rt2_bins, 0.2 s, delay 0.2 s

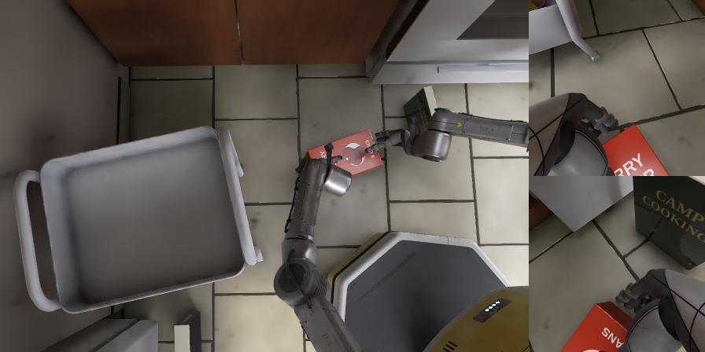R 509 -270 133, 47 66 -59, 4 -69 -73, 104, tips 9 -10 133, 25 112 135, 7 113 135, -11 113 131. L 574 -99 122, 8 -61 -79, -45 -73 52, 104, tips 9 10 133, 25 -112 135, 6 -113 135, -11 -113 131. Camera 506 192 1480, 10 -8 -99, -63 -78 0

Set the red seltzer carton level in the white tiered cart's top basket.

0 126 139 128 131 128 130 0 128 128 128 128 128 128 128 128 128 128 128 128 119 120 128 127 130 128 0 128 128 128 128 128 128 128 128 128 128 128 128
